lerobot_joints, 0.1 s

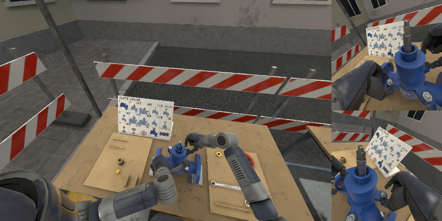R joints 41 27 -63 88 48 -66 -7, 478 -51 927, -19 28 -94, 83 55 0, 15, tips 15 26 124, 16 68 126, 7 43 75, -10 40 66, -22 40 59. L joints 65 16 -128 108 -32 -92 110, 375 54 912, 27 -22 -94, -74 -67 -6, 15, tips 15 -26 125, 15 -68 126, 7 -44 75, -10 -40 66, -22 -39 59. Torso joints 701. Base. Camera 112 15 1565, 70 12 -70, 17 -99 0
{"right_j1.pos": 41.3, "right_j2.pos": 26.7, "right_j3.pos": -62.8, "right_j4.pos": 87.6, "right_j5.pos": 48.3, "right_j6.pos": -65.9, "right_j7.pos": -7.1, "right_grip.pos": 15, "right_thumb_x.pos": 14.7, "right_thumb_y.pos": 25.7, "right_thumb_z.pos": 124.3, "right_index_x.pos": 15.5, "right_index_y.pos": 68.0, "right_index_z.pos": 125.6, "right_middle_x.pos": 6.7, "right_middle_y.pos": 43.3, "right_middle_z.pos": 74.5, "right_ring_x.pos": -9.9, "right_ring_y.pos": 40.1, "right_ring_z.pos": 65.8, "right_little_x.pos": -21.7, "right_little_y.pos": 39.5, "right_little_z.pos": 59.0, "left_j1.pos": 65.3, "left_j2.pos": 15.9, "left_j3.pos": -127.6, "left_j4.pos": 107.7, "left_j5.pos": -31.5, "left_j6.pos": -91.5, "left_j7.pos": 109.9, "left_grip.pos": 16, "left_thumb_x.pos": 15.1, "left_thumb_y.pos": -25.7, "left_thumb_z.pos": 124.6, "left_index_x.pos": 15.0, "left_index_y.pos": -67.9, "left_index_z.pos": 125.6, "left_middle_x.pos": 6.7, "left_middle_y.pos": -43.6, "left_middle_z.pos": 74.5, "left_ring_x.pos": -9.9, "left_ring_y.pos": -40.5, "left_ring_z.pos": 65.7, "left_little_x.pos": -21.6, "left_little_y.pos": -39.4, "left_little_z.pos": 59.3, "t1.pos": 700.9, "forward.pos": 0.0, "left.pos": 0.0, "turn_left.pos": 0.0}

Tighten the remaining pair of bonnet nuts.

{"right_j1.pos": 35.7, "right_j2.pos": 36.7, "right_j3.pos": -60.8, "right_j4.pos": 80.3, "right_j5.pos": 63.9, "right_j6.pos": -72.3, "right_j7.pos": -21.6, "right_grip.pos": 16, "right_thumb_x.pos": 14.9, "right_thumb_y.pos": 25.8, "right_thumb_z.pos": 124.4, "right_index_x.pos": 15.3, "right_index_y.pos": 67.1, "right_index_z.pos": 125.6, "right_middle_x.pos": 6.6, "right_middle_y.pos": 43.3, "right_middle_z.pos": 74.7, "right_ring_x.pos": -10.0, "right_ring_y.pos": 40.1, "right_ring_z.pos": 65.9, "right_little_x.pos": -21.5, "right_little_y.pos": 39.5, "right_little_z.pos": 59.1, "left_j1.pos": 64.0, "left_j2.pos": 13.4, "left_j3.pos": -127.5, "left_j4.pos": 105.6, "left_j5.pos": -36.1, "left_j6.pos": -94.0, "left_j7.pos": 111.7, "left_grip.pos": 16, "left_thumb_x.pos": 15.3, "left_thumb_y.pos": -25.1, "left_thumb_z.pos": 124.7, "left_index_x.pos": 14.8, "left_index_y.pos": -67.6, "left_index_z.pos": 125.6, "left_middle_x.pos": 6.6, "left_middle_y.pos": -43.7, "left_middle_z.pos": 74.7, "left_ring_x.pos": -10.0, "left_ring_y.pos": -39.9, "left_ring_z.pos": 66.2, "left_little_x.pos": -21.0, "left_little_y.pos": -39.0, "left_little_z.pos": 58.8, "t1.pos": 700.9, "forward.pos": 0.2, "left.pos": 0.1, "turn_left.pos": 0.0}
